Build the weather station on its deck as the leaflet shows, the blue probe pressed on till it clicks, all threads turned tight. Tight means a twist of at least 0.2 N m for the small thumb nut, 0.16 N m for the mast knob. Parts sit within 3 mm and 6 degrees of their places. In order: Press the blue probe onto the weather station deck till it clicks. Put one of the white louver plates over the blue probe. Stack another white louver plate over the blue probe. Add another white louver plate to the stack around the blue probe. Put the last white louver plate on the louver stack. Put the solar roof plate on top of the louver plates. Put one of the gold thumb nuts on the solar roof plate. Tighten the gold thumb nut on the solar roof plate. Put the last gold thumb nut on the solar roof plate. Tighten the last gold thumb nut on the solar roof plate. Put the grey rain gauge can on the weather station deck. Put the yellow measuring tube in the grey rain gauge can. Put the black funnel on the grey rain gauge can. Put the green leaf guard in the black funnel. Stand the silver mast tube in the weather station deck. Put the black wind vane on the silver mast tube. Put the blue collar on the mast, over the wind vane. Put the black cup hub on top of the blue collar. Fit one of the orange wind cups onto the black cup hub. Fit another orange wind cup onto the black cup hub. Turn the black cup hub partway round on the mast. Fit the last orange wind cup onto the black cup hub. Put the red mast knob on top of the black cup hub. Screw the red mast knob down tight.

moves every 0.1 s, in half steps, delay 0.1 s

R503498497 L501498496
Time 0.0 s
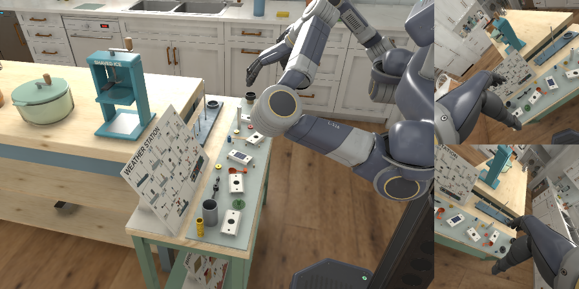C537 R572619558500600500407500536096t515488623i521606624m504606625r487607622l472604602e656618551 L536608471500600500593500465096t515512623i521394624m504394625r487393622l472396602e528589399

R501492496 L503494497
R501478496e497482500 L503480497e500482500
R501462496e499464502 L503462497e500464500
R503452497e499456502 L501452496e500456500
R503452497e497456500 L501452496e500458503
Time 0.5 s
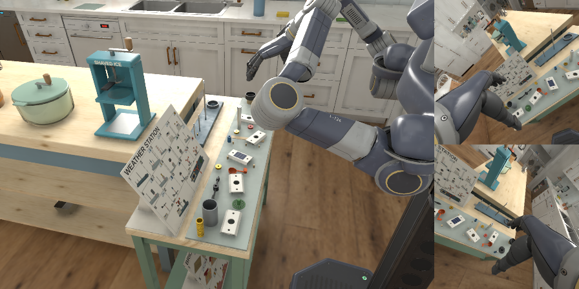C537 R572613558500600500407500536096t515488623i521606624m504606625r487607622l472604602e656613551 L536602471500600499593500465096t515512623i521394624m504394625r487393622l472396602e528585399

R501456498e497458500 L503458497e499460502
R500470497e500468500 L501472498e497466500
R501488496 L500488497
hold
hold
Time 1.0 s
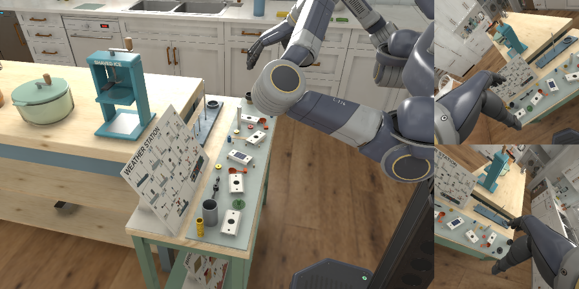C537 R572606558500600500407500536096t515488623i521606624m504606625r487607622l472604602e656604551 L536595471500600499593500464096t515512623i521394624m504394625r487393622l472396602e528575399

hold
hold
hold
B503495497
B507487492
R500500503 B513478486
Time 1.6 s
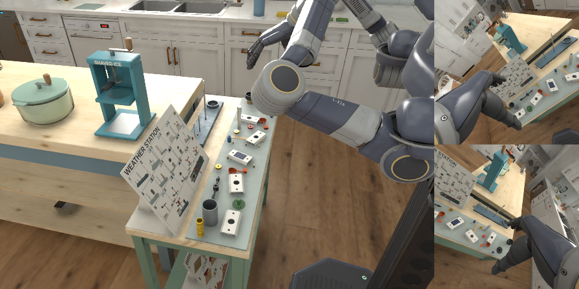C537 R572605559500600500407500536096t515488623i521606624m504606625r487607622l472604602e656604551 L536594472500600500593500464096t515512623i521394624m504394625r487393622l472396602e528576400

B517471481
B521463476
B524457472
B527451468
L507498498 B530447466
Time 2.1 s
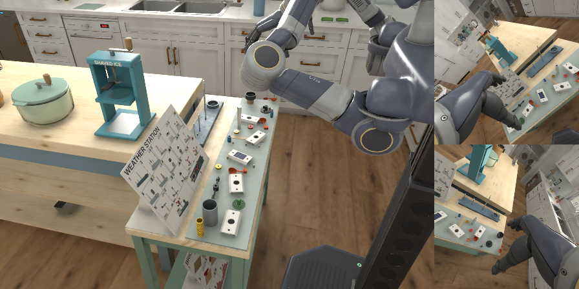C537 R581606587500600500410500544096t515488623i521606624m504606625r487607622l472604602e663604569 L538595503500600499590500456096t515512623i521394624m504394625r487393622l472396602e523576428

B531443464
B532441462
B532441461
B533442462
B532443464
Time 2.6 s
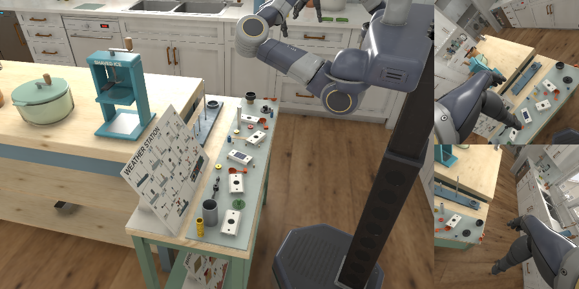C537 R602606629500600500418500557096t515488623i521606624m504606625r487607622l472604602e680604598 L547595552500600499583500444096t515512623i521394624m504394625r487393622l472396602e522576478

B530446465
B527450468
B525455471
B522462475
B518469479
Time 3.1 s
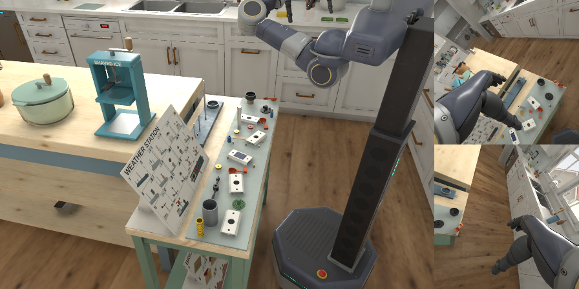C537 R624606662500600500425500566096t515488623i521606624m504606625r487607622l472604602e698604623 L560594593500600499575500434096t515512623i521394624m504394625r487393622l472396602e526576524

B513477485
B509485491
B504493496
hold
hold
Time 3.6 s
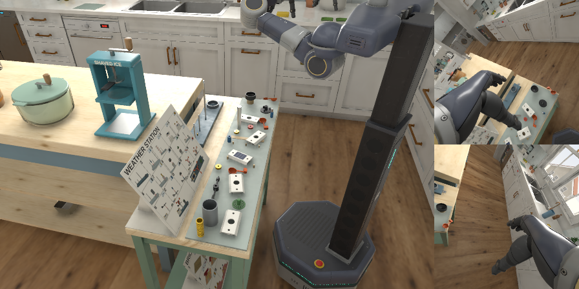C537 R632606673500600500428500569096t515488623i521606624m504606625r487607622l472604602e707604633 L566594606500600499572500431096t515512623i521394624m504394625r487393622l472396602e529576542

hold
hold
hold
hold
L500498494i501500500r500505501
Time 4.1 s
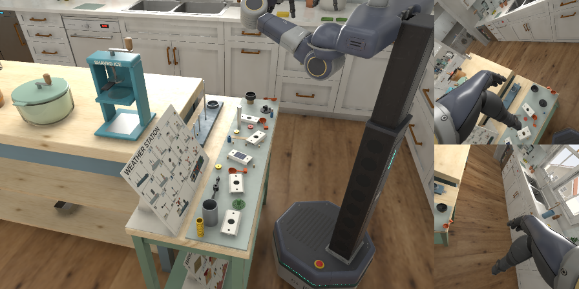C537 R632606673500600500428500569096t515488623i521606624m504606625r487607622l472604602e706604632 L566594606500600499572500431096t515512623i521394624m504394625r487393622l472396602e529576543

R499496492 Lm501500500r500528499l501515506
Li502500500m502500500r501560478l505546502
Lr502558452l507563477
Lr504533448l506546454
Lr502507468l503517460
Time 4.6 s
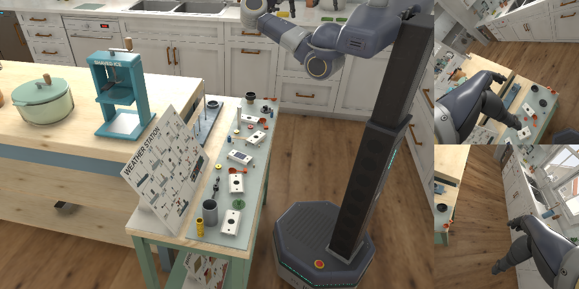C537 R632606672500600500428500569096t515488623i521606624m504606625r487607622l472604602e706604633 L565594605500600499572500431096t515512623i523395624m506394625r490459587l477455593e529576543

Ll501501482
Lr500500497l500498495
R491502492500496500500 L500512494500502500500t500494501i500510501m500507500l501499496
R465514486502488501500 L500542494500508500500t500488501i500515501m500512500r500500499
R437528478502480504500 L500572494500514500500t500487501i501513500m500512500e472536484
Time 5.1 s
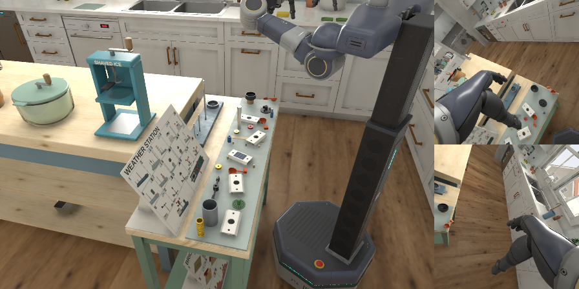C537 R630606672500600500426500568096t515488623i521606624m504606625r487607622l472604602e706604633 L566596606500600499571500430094t515509624i523401625m506398625r490460566l479461561e529576543

R420538473502474504500 L497594495500518500500t500487500i501511500m500512500e465534470
R413540470502470504500 L497604492501520498500t500488500i500512500m500512500e465544470
R411540468502470507500 L499608492501520498500t500487500i500513500m500512500e467560477
R411540468502470507500 L501606493500520500500t500488500i500512500m500512500e470566479
R412542467502470507500 L501606493500520500500t500489500i500512500m500512500e477566480
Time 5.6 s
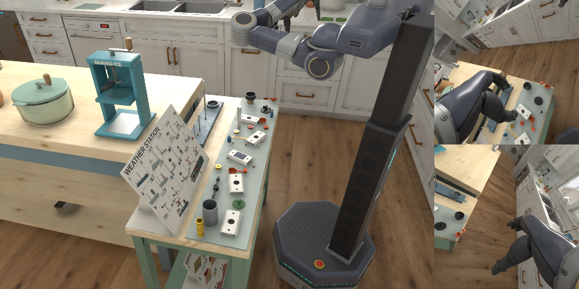C537 R608617665495600500411496546096t515488623i521606624m504606625r487607622l472604602e697612640 L565624605500600499558500418053t515488624i524422625m506418625r490460566l479461560e520588537

R413542470502470507500 L501606493500520500500t500490500i500505500m500512500e478566476
R411542468502470507500 L499606492500520500500t500492500i500504500m500505500
R411542468502470507500 L498606493503520500500t500497500i500502500m500504500
R411542468502470507500e439524516 L498606493503520500500i500501500
R413540470503470505500e439522513 L499606492500520500500t501488497i499507498m500508498r500499498l500500498
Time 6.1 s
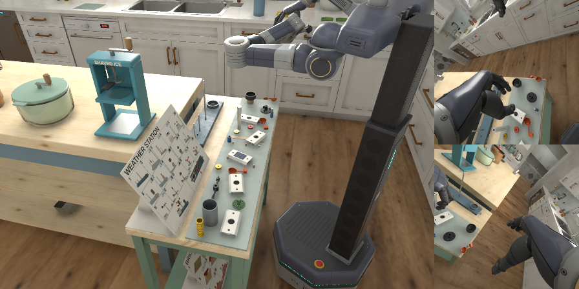C537 R583629657490599499402490519096t515488623i521606624m504606625r487607622l472604602e681620645 L565654604500600500541500409030t515476624i524431625m506430625r490460566l479461560e515607530

R413540470503472505500e433522511 L501606493500520500500t500497499i500502499m500502499r499500500l500501500
R413542470502472507500e431522506 L500606494501520498500t500501500i500499500m501499500r500500501
R413542470502470507500e428522504 L500606494503520500500r500500501l500500501
R419538472502472507500e431518501 L498606493502520501500i500498501m500498501
R433532477500478506500 L498606493500520500500
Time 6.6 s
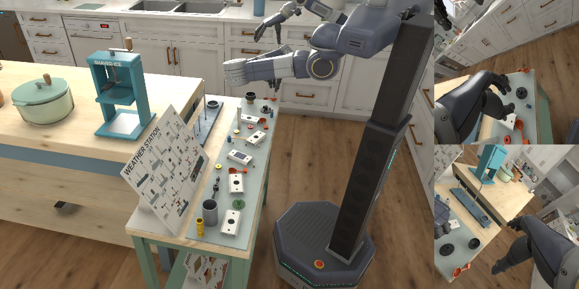C537 R558641649485599498402485491096t515488623i521606624m504606625r487607622l472604602e663626648 L565683603500600500522500403027t515474624i524432625m507432625r490460566l479461560e514623522

R453520484502484504500 L500598494500520500500
R479508490 L501578496500516500500
L501550496502510501500
L503522497
L501506498
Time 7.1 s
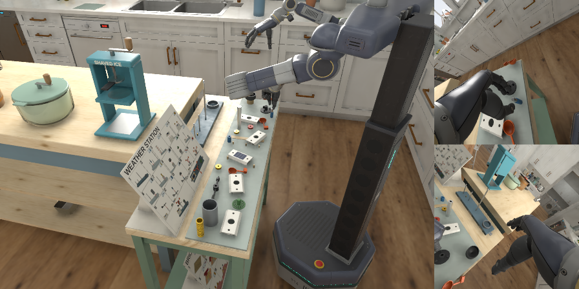C537 R550645647483599497403483481096t515488623i521606624m504606625r487607622l472604602e654628647 L565704602499600500508500400028t515475624i524432625m506432625r490460566l479461560e517633517

hold
hold
hold
hold
R502498494 L501496496
hold
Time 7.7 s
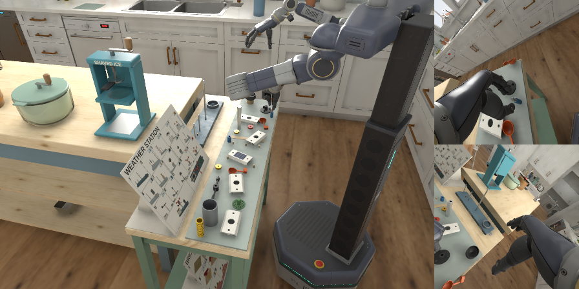C537 R550645647483598497403483481096t515488623i521606624m504606625r487607622l472604602e654628647 L564705602499600500508500400028t515475624i524432625m506432625r490460566l479461560e517634517

hold
L500498497
hold
L501500498
L501516498501500498500e502502501
L501536498
L503546497
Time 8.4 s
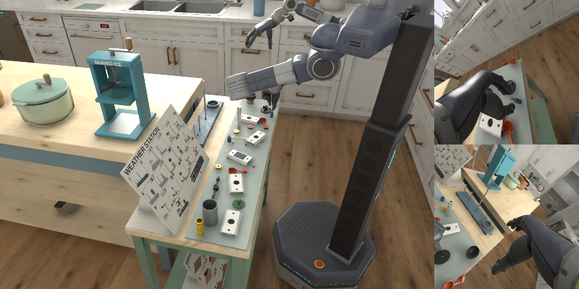C537 R550645646483598497403483481096t515488623i521606624m504606625r487607622l472604602e655628647 L564706602500600500509500400028t515475624i524432625m506432625r490460566l479461560e517634517

L503544497
L500528497
L500510497
hold
hold
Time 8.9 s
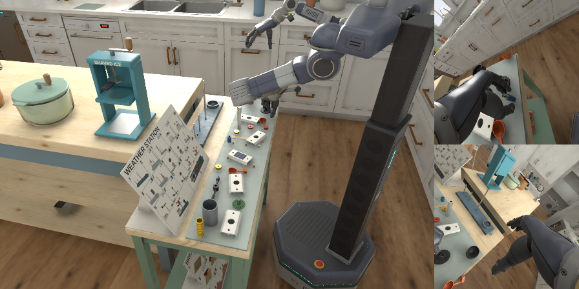C537 R550645646483598497403483481096t515488623i521606624m504606625r487607622l472604602e655628647 L565715601500600500508500400028t515475624i524432625m506432625r490460566l479461560e519640516

Lt500498501i500503500m500503500
Lt500496501i500505500m500505500
Lt500495500i500505500m500505500
Lt500494500i500505500m500505500
Lt500495500i500505500m500505500
Lt500495500i500506500m500505500
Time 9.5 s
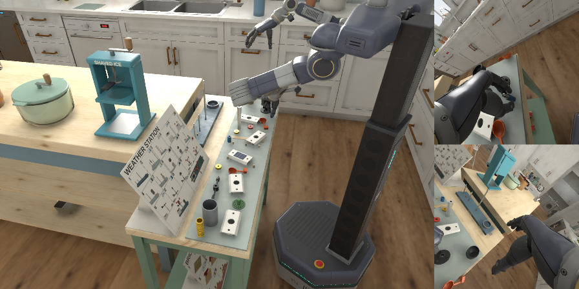C537 R550645646483598497403483481096t515488623i521606624m504606625r487607622l472604602e655628647 L565715601500600500508500400018t515470625i524437626m506437625r490460566l479461560e519640516

Lt500495500i500506500m500505500
Lt500498499i500501499m500501499
Lt501492497i499503498m500503498r500500499l500500499
Lt501485495i499506498m500505497r500500497l501500497
Lt501483494i498508497m500507497
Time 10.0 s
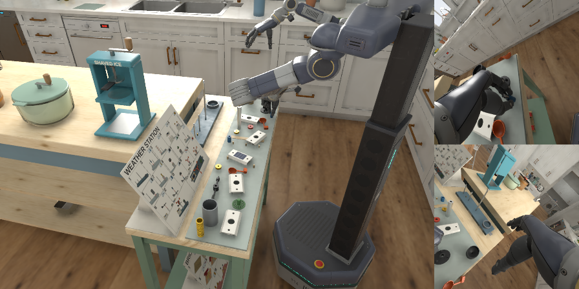C537 R550645646483598497403483481096t515488623i521606624m504606625r487607622l472604602e655628647 L565715601500600500508500400009t515466624i524442625m506442625r490460566l479461560e519640516

Lt501485495r500500497l501500497
Li498509497m499508497r500500497l501500497
Lt502485495r500500497
Lt501489497i499507498m500505498r500500497l500500498
L501496498t501490497r500500497l500500498
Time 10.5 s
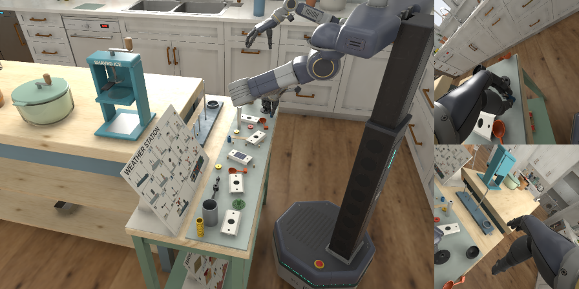C537 R550645646483598497403483481096t515488623i521606624m504606625r487607622l472604602e655628647 L565715601500600500508500400006t515464624i523442625m505443625r490460561l479461555e519640516

L495472496l500500498
L485438493500498500500i499506498r500499498l500499498e477456496
L473416485498496499500e469438484
L462406480498494499500t502488496l500499499e468430473
L454402476500492500500t502487495i498507497m500506497r499499499l500499499e469424463
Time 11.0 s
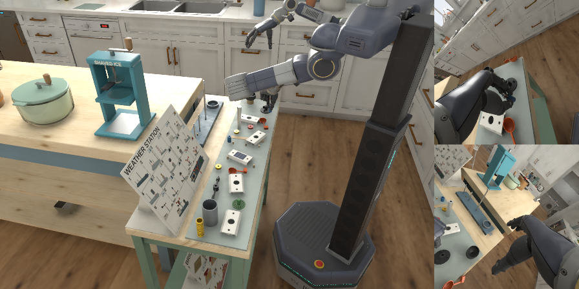C537 R550645647483598497403483481096t515488623i521606624m504606625r487607622l472604602e655628647 L561703600500600500510500400007t515464624i524442625m506443625r491459557l479460552e515632514

L453402475500492500500t502485495i498508497m500507497e475420462
L450406475500492500500i498509497r499499499l500499499e481424457
L446410474500492500500t502484495m499507497r500498499e488424453
L431432467500490500500
L416460459500486500500
